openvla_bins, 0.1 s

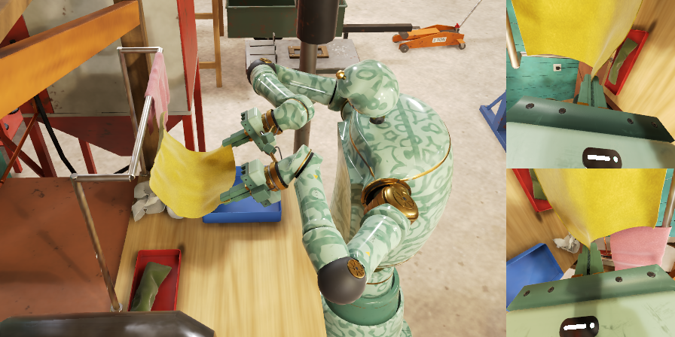R -68 -67 1361, -87 38 33, -50 -64 -58, 2. L -64 71 1210, -86 38 33, 50 64 57, 2. Base. Camera 1235, 0 -75 -66

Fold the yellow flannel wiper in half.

132 129 130 128 136 120 0 132 129 130 130 135 120 0 128 128 128
